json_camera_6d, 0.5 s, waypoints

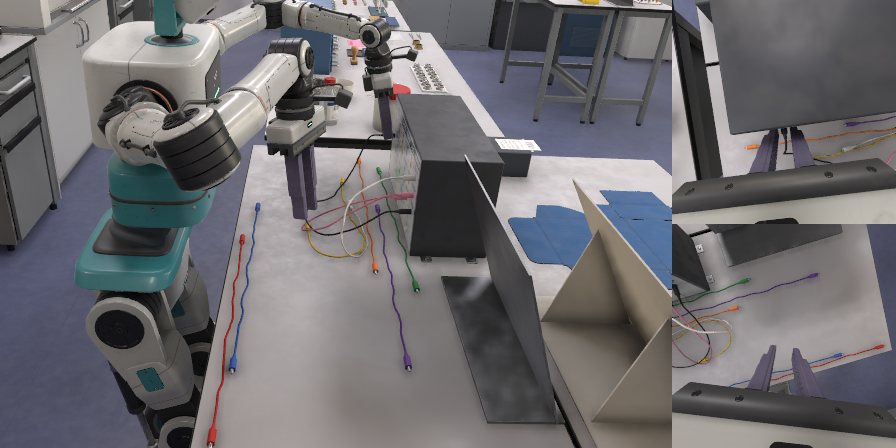R -54 -29 1122, 7 90 44, -39 43 -82, 30. L 135 -241 1679, 15 86 49, 3 49 -87, 21. Base. Camera 1593, 5 -87 -48
{"right": {"position": [-0.054, -0.029, 1.122], "rotation": [0.919, 0.110, -0.379, -0.388, 0.428, -0.816], "gripper": 0.030}, "left": {"position": [0.135, -0.241, 1.679], "rotation": [0.988, -0.150, -0.047, 0.033, 0.490, -0.871], "gripper": 0.021}, "base": [0.000, 0.000, 0.000]}

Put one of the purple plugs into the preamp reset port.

{"right": {"position": [0.023, 0.047, 1.096], "rotation": [0.654, 0.221, -0.724, -0.753, 0.279, -0.595], "gripper": 0.022}, "left": {"position": [0.078, -0.276, 1.613], "rotation": [0.980, -0.188, 0.060, 0.146, 0.486, -0.862], "gripper": 0.021}, "base": [0.000, 0.000, 0.000]}
